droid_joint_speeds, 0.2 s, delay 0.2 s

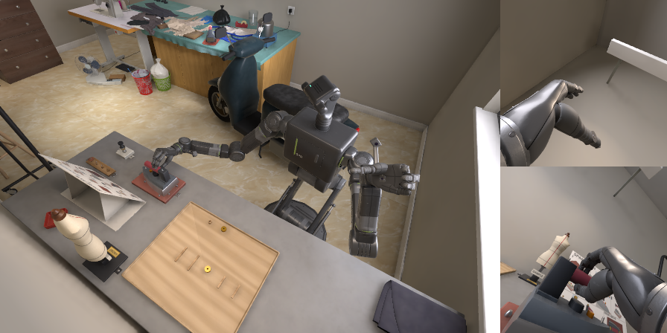R joints 28 30 39 67 106 -56 -85, 575 -557 146, 91 18 -38, 37 9 93, 25, tips 16 26 124, 24 66 125, 7 66 125, -10 43 56, -22 42 51. L joints 70 31 0 131 -3 -64 91, 412 309 663, 84 -32 44, 0 -81 -59, 96, tips 15 12 123, 21 -106 124, 4 -106 125, -13 -107 122, -28 -104 102. Torso joints 246. Base. Camera 902 328 1088, -52 -43 -74, -67 74 3

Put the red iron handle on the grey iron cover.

[0.00, 0.00, 0.00, 0.00, 0.00, 0.00, 0.00, 0.89, 0.000, 0.000, 0.000, 0.000, 0.000, 0.000, 0.000, 0.000, 0.000, 0.000, 0.000, 0.000, 0.000, 0.000, 0.000, 0.00, 0.00, 0.00, 0.00, 0.00, 0.00, 0.00, 0.00, 0.000, 0.000, 0.000, 0.000, 0.000, 0.000, 0.000, 0.000, 0.000, 0.000, 0.000, 0.000, 0.000, 0.000, 0.000, 0.000, 0.000, 0.000, 0.00]
